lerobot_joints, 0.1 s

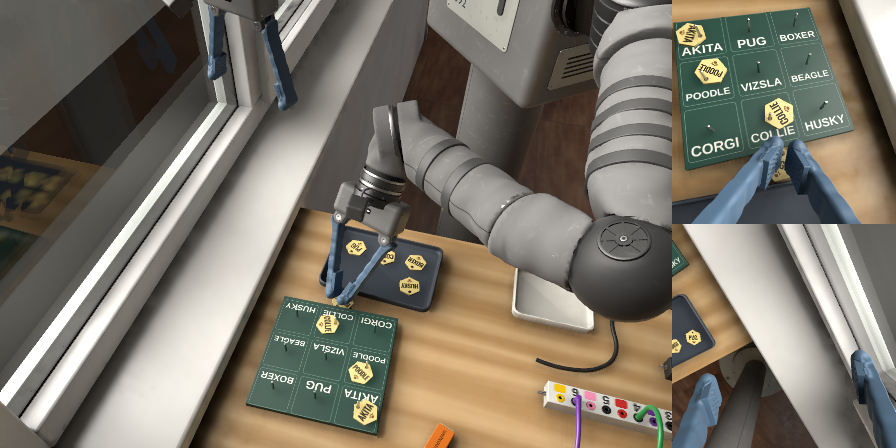R joints 145 -5 -145 93 -37 66 172, 491 0 1087, 0 0 -100, 54 -84 0, 124. L joints 74 52 -99 134 78 -120 -22, 457 261 874, 47 30 -83, 53 -85 0, 4. Camera 642 687 1532, -26 -62 -74, -92 39 0
{"right_j1.pos": 144.9, "right_j2.pos": -5.0, "right_j3.pos": -145.1, "right_j4.pos": 93.3, "right_j5.pos": -36.9, "right_j6.pos": 65.7, "right_j7.pos": 172.5, "right_grip.pos": 100, "left_j1.pos": 73.9, "left_j2.pos": 51.8, "left_j3.pos": -99.1, "left_j4.pos": 133.9, "left_j5.pos": 78.3, "left_j6.pos": -120.2, "left_j7.pos": -22.1, "left_grip.pos": 3}

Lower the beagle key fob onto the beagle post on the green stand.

{"right_j1.pos": 144.9, "right_j2.pos": -5.0, "right_j3.pos": -145.1, "right_j4.pos": 93.3, "right_j5.pos": -36.9, "right_j6.pos": 65.7, "right_j7.pos": 172.5, "right_grip.pos": 100, "left_j1.pos": 73.6, "left_j2.pos": 51.8, "left_j3.pos": -99.2, "left_j4.pos": 133.7, "left_j5.pos": 77.8, "left_j6.pos": -119.9, "left_j7.pos": -22.3, "left_grip.pos": 6}
